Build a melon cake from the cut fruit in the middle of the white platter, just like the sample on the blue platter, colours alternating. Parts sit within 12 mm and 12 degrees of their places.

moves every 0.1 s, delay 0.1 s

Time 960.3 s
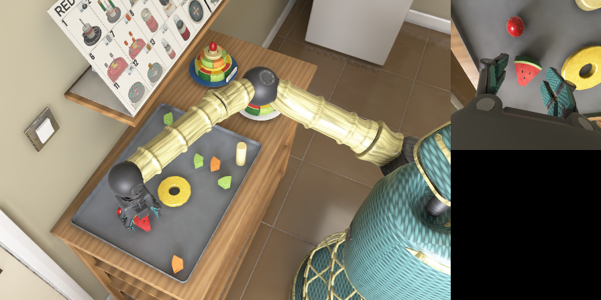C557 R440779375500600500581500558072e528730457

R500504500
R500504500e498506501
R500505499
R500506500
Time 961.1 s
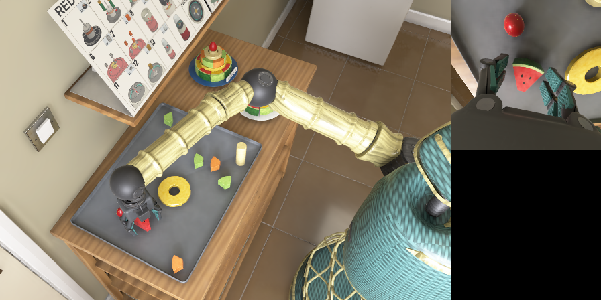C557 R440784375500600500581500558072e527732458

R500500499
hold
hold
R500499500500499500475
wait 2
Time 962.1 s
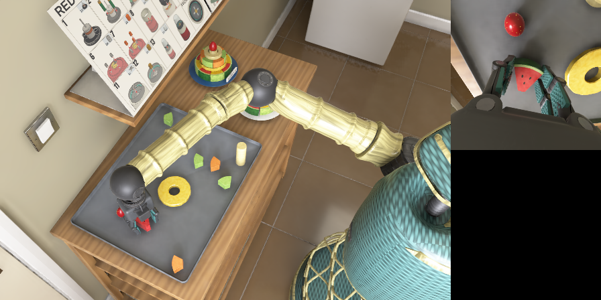C557 R440783375500600500581500559049e527732458

R501485499
R502480498
R503480495e502493496
R505484492499501500500
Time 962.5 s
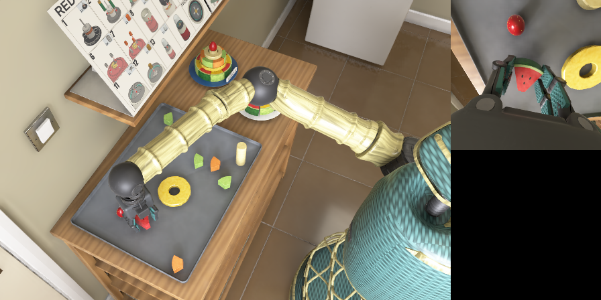C557 R440778374500600500581500559049e528729457

R508495488
R510504485
R509512485
R506515488
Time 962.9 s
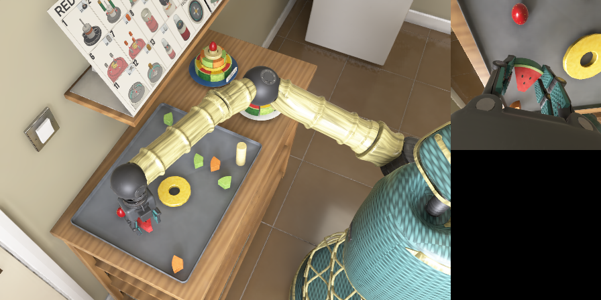C557 R444775370500600499581500558049e528728455

R504512493
R502507497e498506501
R501503500
hold
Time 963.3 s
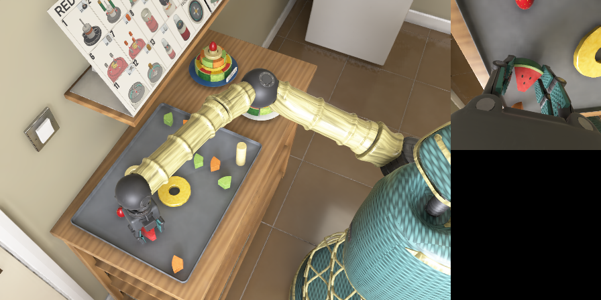C557 R445780366500600499581500558049e527730455

hold
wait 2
R500500500
R500502500
R499504500501501500500
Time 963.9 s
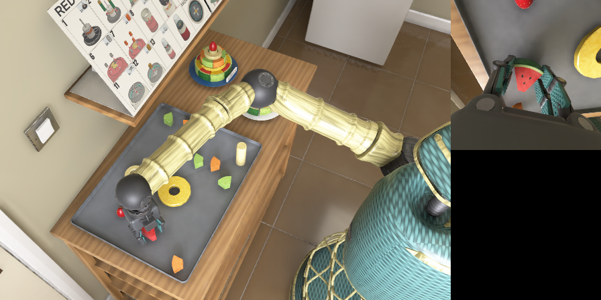C557 R445781366500600499581500558049e527730455

R499504500
R500504499
R501505500
R500505500501500501500
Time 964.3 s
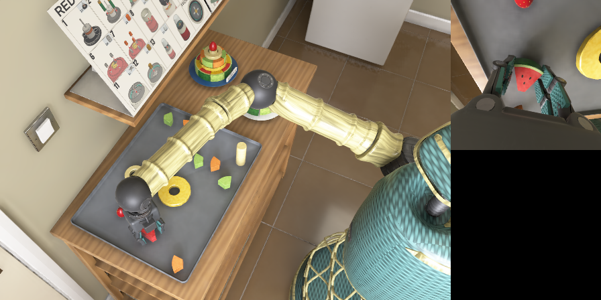C557 R445783366500600500582500558049e527730455

R500505500
R500499500500500500500
R500499500
hold
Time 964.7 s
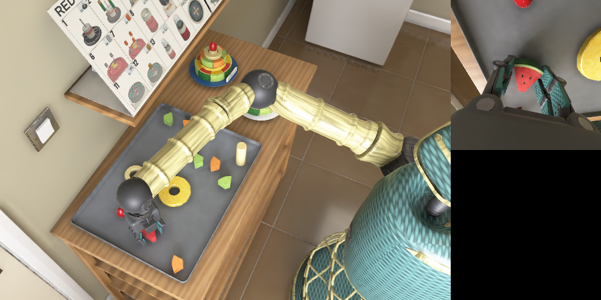C557 R445783366500600501582500558049e527730455

hold
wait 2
R501500500500500500519
hold
hold
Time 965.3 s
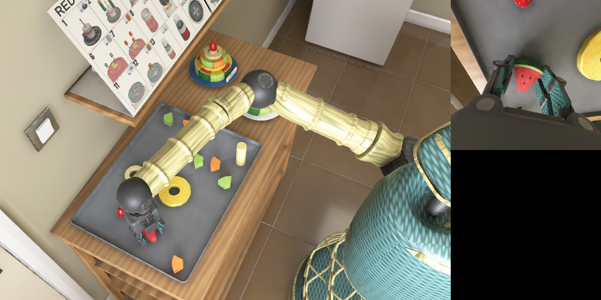C557 R445784366500600500582500558054e527730455

hold
R500499499
R500496499
R500492500
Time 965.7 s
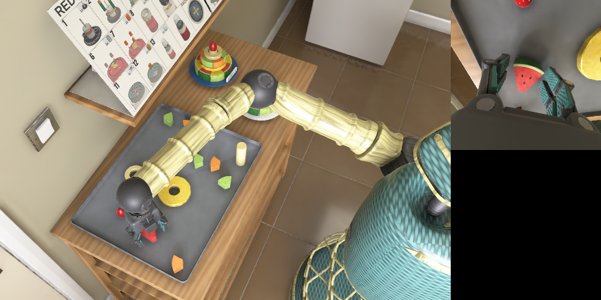C557 R445783366500600500582500558068e527730455

R500485500
R500477500
R499473501e503491497
R497474504
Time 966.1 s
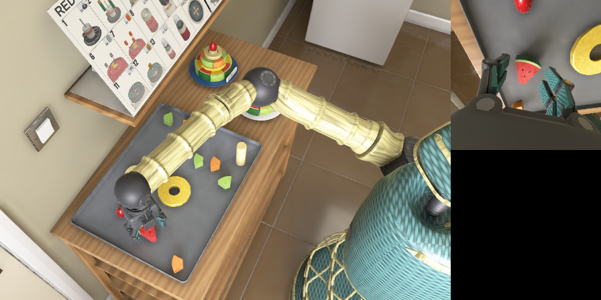C557 R445775366500600500582500558068e528727454

R493483509
R491492512500501500500
R490504514
R489511514500501500500
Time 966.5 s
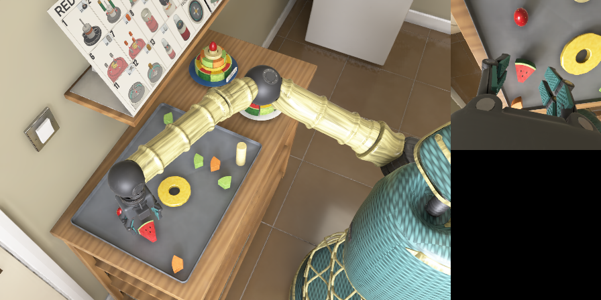C557 R442770371500600500582500557068e529724453

R492512509500501500500
R497509504
R500505501e499506503
hold
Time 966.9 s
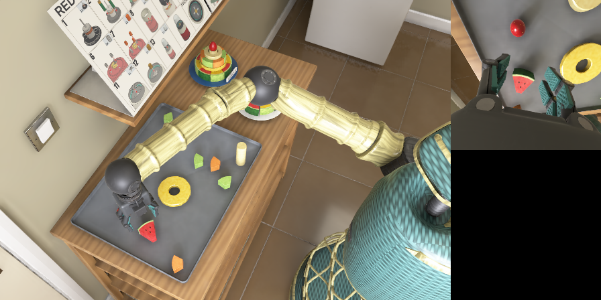C557 R439774374500600500583500556068e528727455

hold
hold
hold
hold
R500503500500500500497
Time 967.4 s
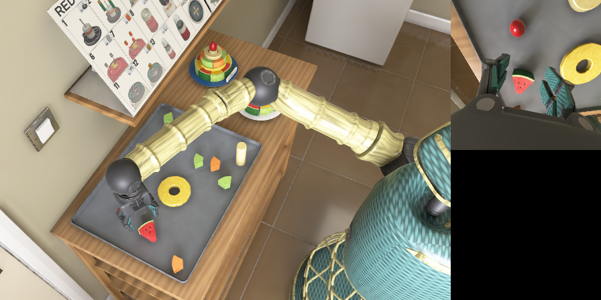C557 R439774374500600500583500556068e528728455

R501505500
R501509501
R500511501
R500512500
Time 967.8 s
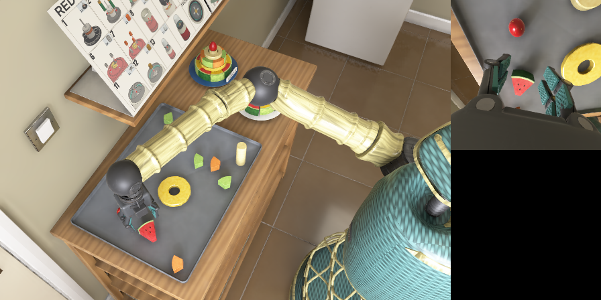C557 R440777374500600500583500556065e528728456

R500512499
R500509499
R500506500
R500503500
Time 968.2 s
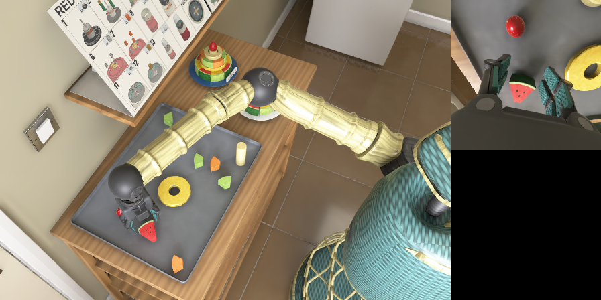C557 R440782374500600500583500556065e528730457

hold
hold
R500496500
R500491500e500500500
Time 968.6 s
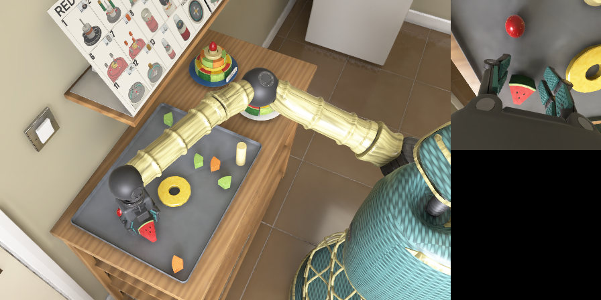C557 R440782374500600500583500556065e528731457

R501484499
R501480500
R500478500
R500481501
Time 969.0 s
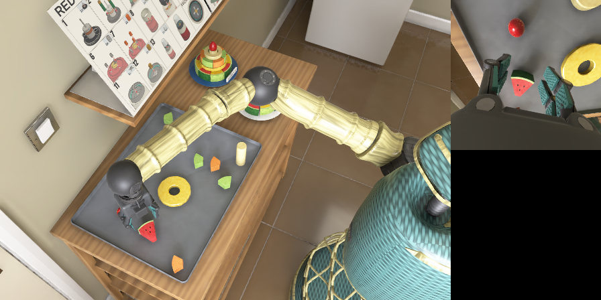C557 R440775374500600500583500556065e528728456

R500492502
R500502502
R499507501500499500500
R500507500e498507503
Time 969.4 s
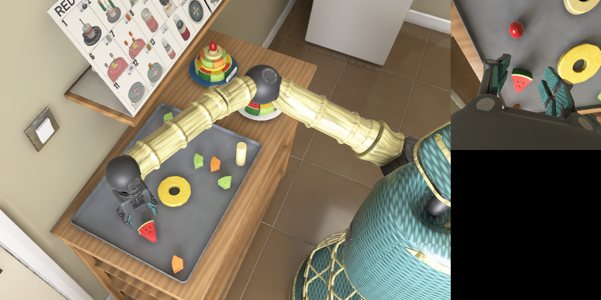C557 R439773375500600500583500556065e529726455

R500504500
hold
hold
hold
hold
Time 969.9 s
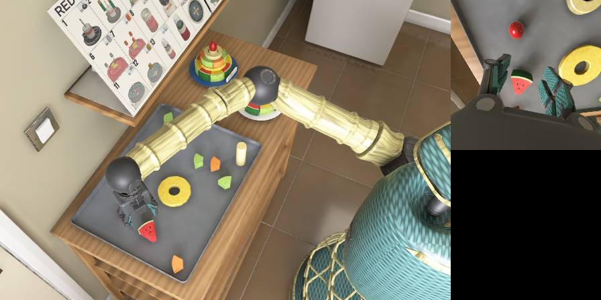C557 R439774375500600500582500557065e528728456

R500502499
R501505497500501500500
R501509497
R500511499
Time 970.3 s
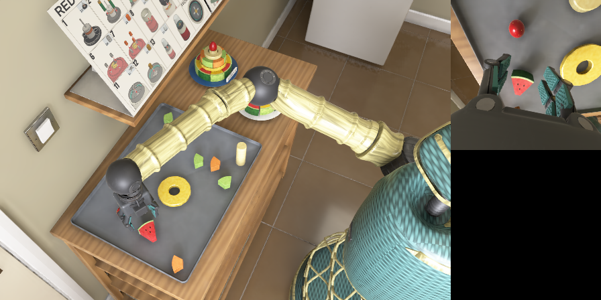C557 R440776374500600500583500556065e528728456

R500512500
R500512500
R500510500
R500506500
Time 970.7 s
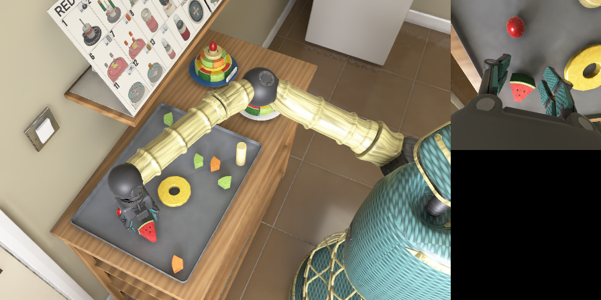C557 R439781374500600500583500556065e528730457

R500503500
hold
hold
hold
R501500499500500500482
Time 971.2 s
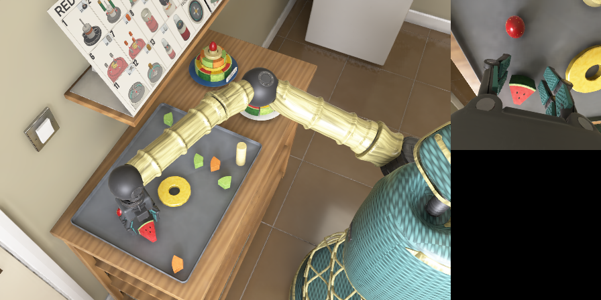C557 R439782375500600500583500556065e528731457

hold
hold
hold
R500497500
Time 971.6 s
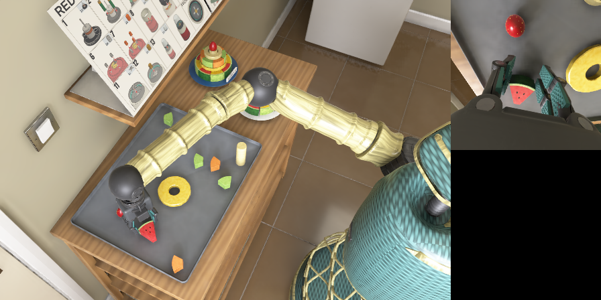C557 R440782374500600500583500556050e528730457

R500493501e500501500
R502486503
R505479507
R512476514499499500500
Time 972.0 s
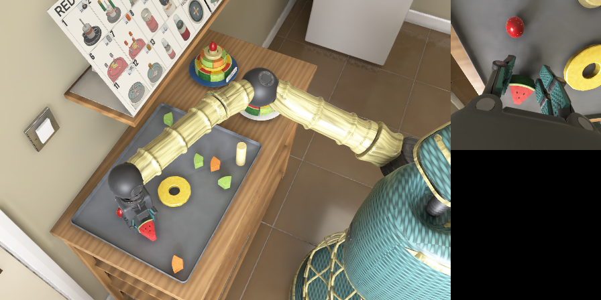C557 R440780375500600500583500556049e528730457

R521478523499498500500e514490529
R528485533500498499500e519493540
R533491539500497499500e523495546
R536494542500496499500e527497550
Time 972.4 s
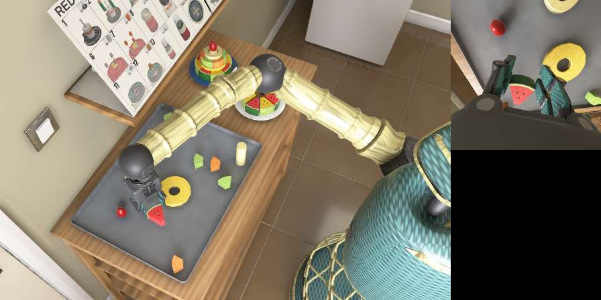C557 R448771384500600500582501558049e534725468

R536496544500496499500e528500549
R534498545500496499500e529502547
R533499546500495499500e531503545
R531498547500494499500e532505543
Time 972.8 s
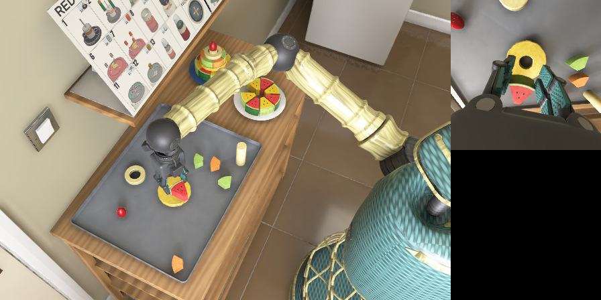C557 R463769402499600499578501563049e547725489

R529498548500494499500e532507541
R528498548500493498500e533508539
R527498550500492498500e534509537
R525498550500492499500e535510535
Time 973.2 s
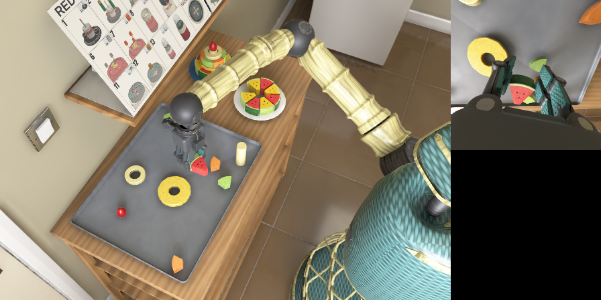C557 R477768423499600499572501570049e562727507

R524498550500492499500e536511533
R524498551500492499500e536512531
R523498551500492499500e537512529
R522498551500493499500e537512527
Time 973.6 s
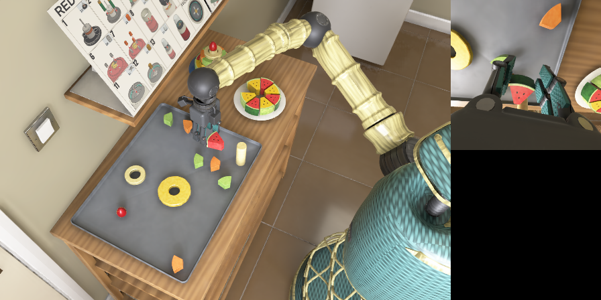C557 R488768444500600499563501578049e579732522

R521498551501493499500e539505523
R521497552501494500500e542499520
R522497552500495500500
R521498551500495499500
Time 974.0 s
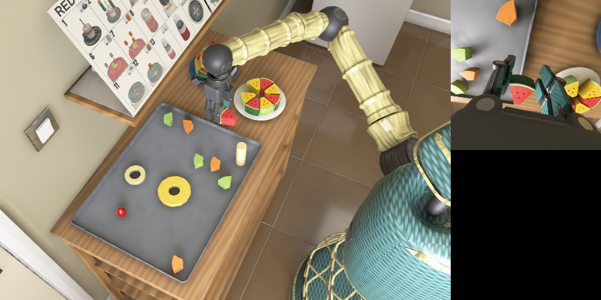C557 R498767467500600499554501584049e596735532

R520498551500495499500
R519498548500496500500e533515515
R519499544501497500500e527516512
R516501538501498499500
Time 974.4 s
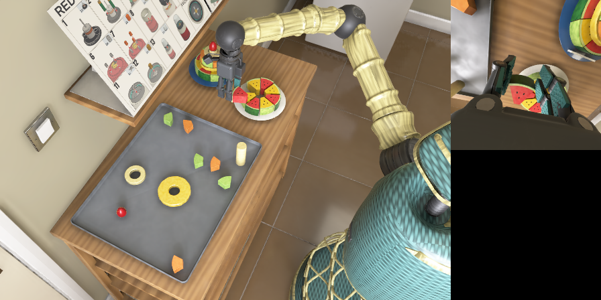C557 R507766489500600499548501588049e613740539

R512503530501498499500
R508505520
R504507510500499500500
R501505504
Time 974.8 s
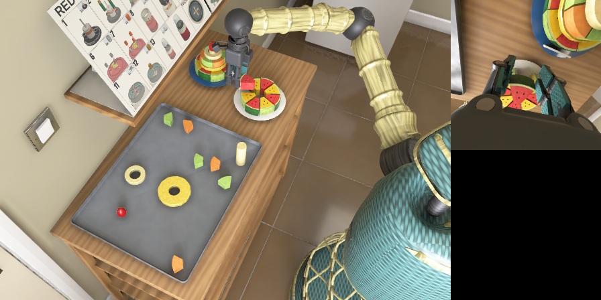C557 R513767502500600499546500589049e622745542

hold
hold
hold
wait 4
R500500498
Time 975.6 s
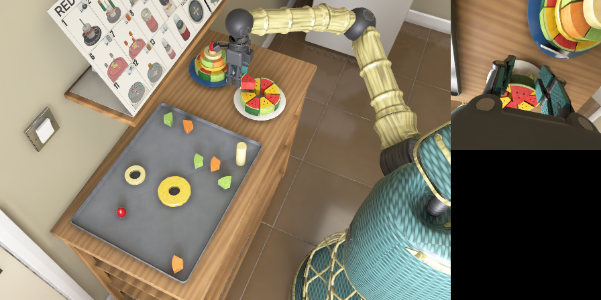C557 R513769504500600499545501589049e623746542

hold
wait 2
R500500499
R499502498
R499503497
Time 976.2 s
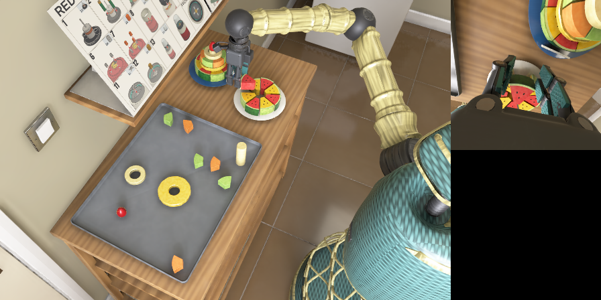C557 R513769503500600499545501589049e622746542

R499504498501500500500
R500505499
R500505499
R500505499
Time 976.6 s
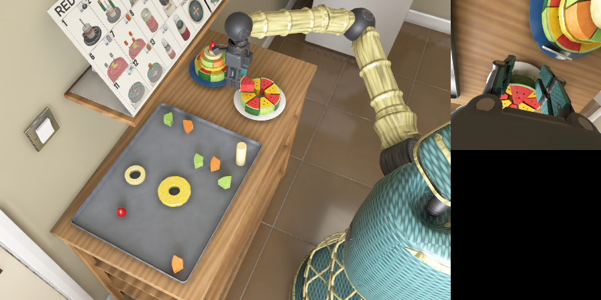C557 R513771503500600500545500589049e622746542

R500504499
R501504499
R501504499
R500505500
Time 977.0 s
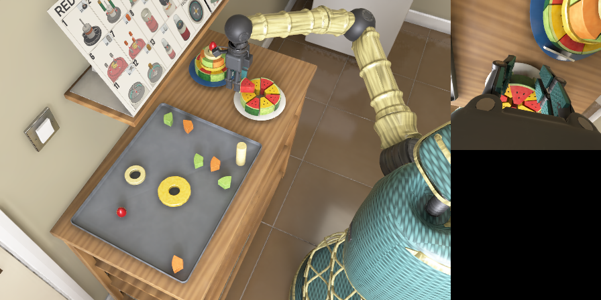C557 R513773503500600500545500589049e623747543

R499505500
R500505500
R500504499
R500504499
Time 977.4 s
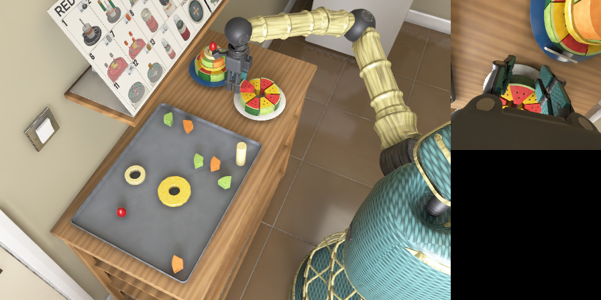C557 R513776503500600500545500589049e623747543

R500505499
R500505500
R500504499
R500504499
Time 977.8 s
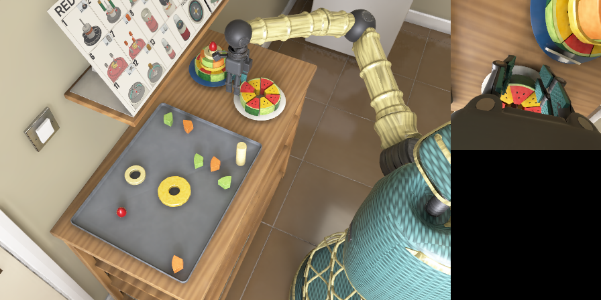C557 R513778503500600500545500589049e623748543

R500505499
R501505499
R501505499
R500499499
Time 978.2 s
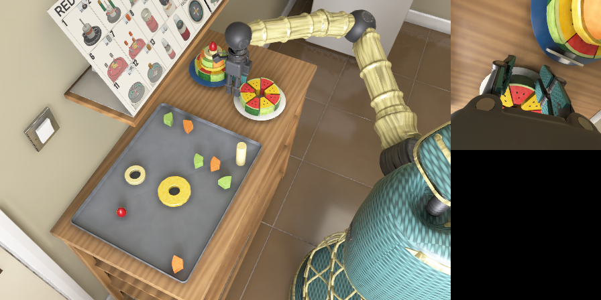C557 R513780503500600500545500589049e624749543

hold
hold
hold
hold
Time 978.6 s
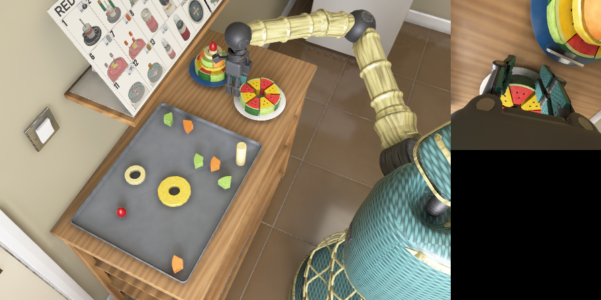C557 R513780503500600500545500589049e624749543

hold
R500500500500500500515
hold
R500499499
hold
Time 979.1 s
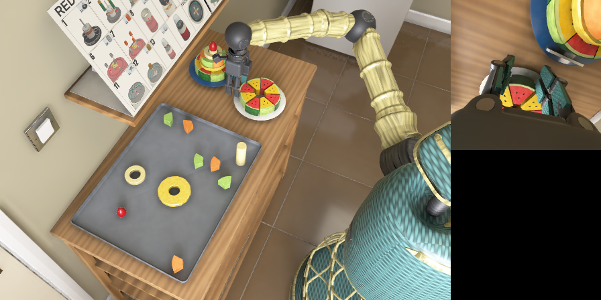C557 R513780503500600500545500589061e624749543

R500498499
R501495499
R501489499
R500480498
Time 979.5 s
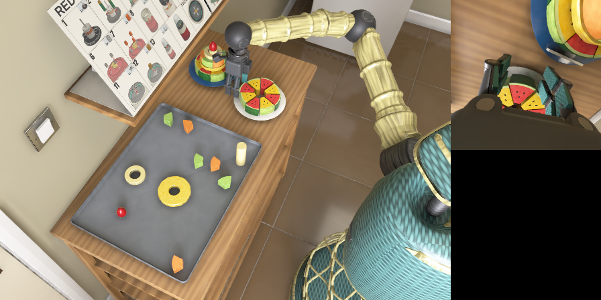C557 R513779503500600500545500589064e624748543

R500475493501501500500
R500474485501502500500
R501475476500503500500
R501478464500504500500e485487493
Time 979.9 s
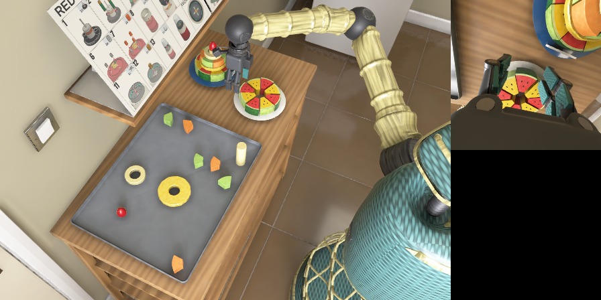C557 R513771501500600501546499589064e622744542

R501483455500504499500e481487492
R501488450500505499500e479484490
R502491449500507500500e480483489
R502492448500508500500e479483488
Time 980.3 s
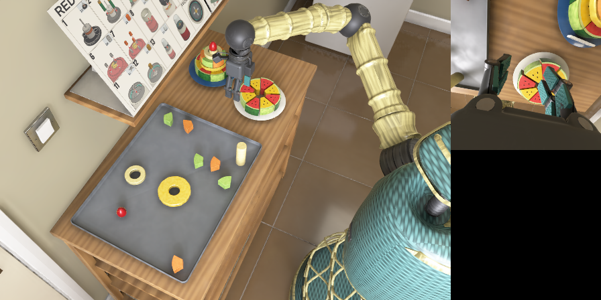C557 R513762482500600501552499585064e614737538

R501493448500509500500e478482487
R501493447500509500500e477480485
R502493447499509500500e476480483
R502493448499508500500e477480482
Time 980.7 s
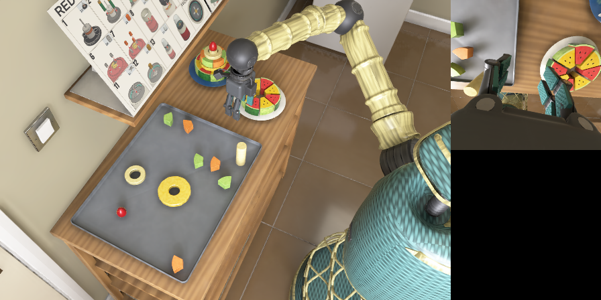C557 R513759459500600501563499578064e604729533

R501493451499508500500e477480481
R501494455500507500500e478482481
R501497461500505500500e481485483
R501501469499504501500e486490487
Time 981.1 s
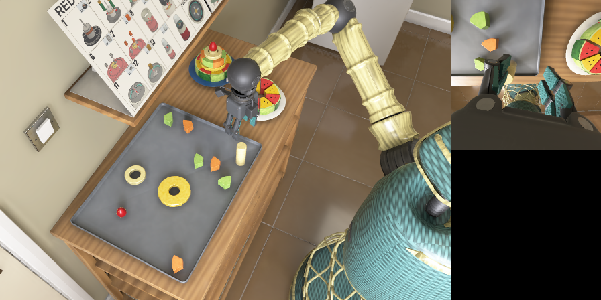C557 R514756438501600501571499570064e594720525

R501503478499503500500
R501505488499502500500
R500505494
hold
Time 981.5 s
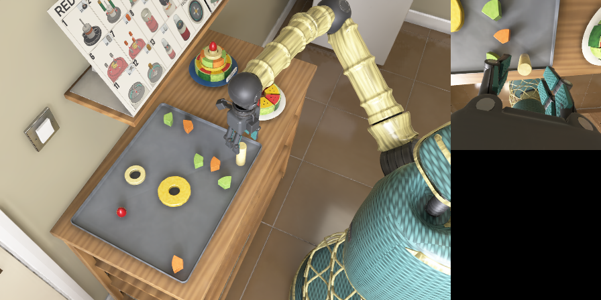C557 R514757428500600501575499566064e589717520

hold
hold
R500500500
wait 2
R500502499500500500491
R501505499
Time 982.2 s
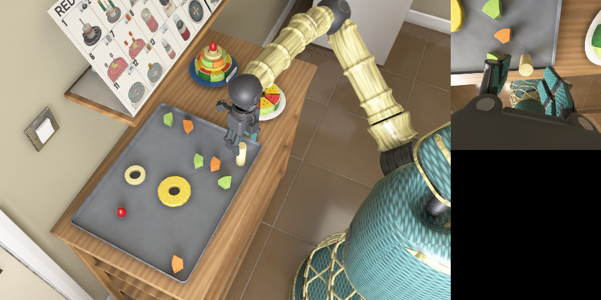C557 R514758427500600500575500566064e589717520

R501509500
R501512500
R500515500
R500516500
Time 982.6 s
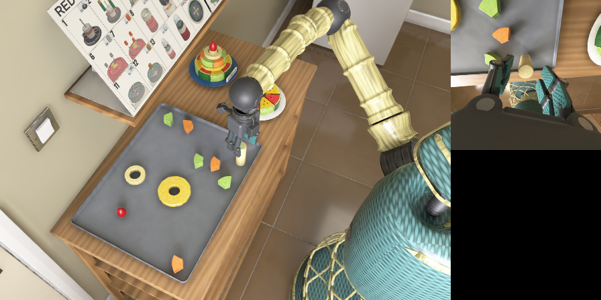C557 R514762427500600500575500566055e589718521

R500515500e497508503
R500513499e497508503
R500510499
R500506499
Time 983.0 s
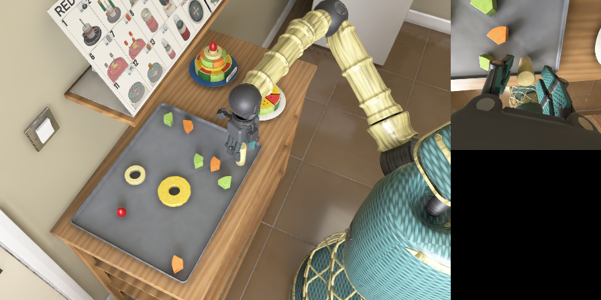C557 R514768427500600500575500566055e588721522

R500503500
R500501500
hold
hold
